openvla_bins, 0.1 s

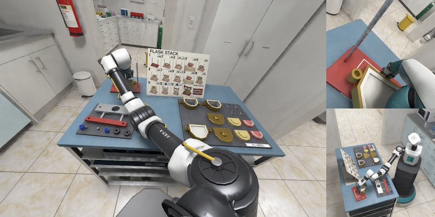R -246 -167 715, -10 72 68, -19 -69 70, 83, tips 15 -4 125, 24 94 126, 6 95 126, -10 43 55, -22 41 51. Base. Head -51 38. Camera 1324, 11 -72 -69

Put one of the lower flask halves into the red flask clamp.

125 124 136 128 132 131 182 128 128 128 128 128 128 128 128 128 128 128 128 128 128 128 128 128 128 128 128
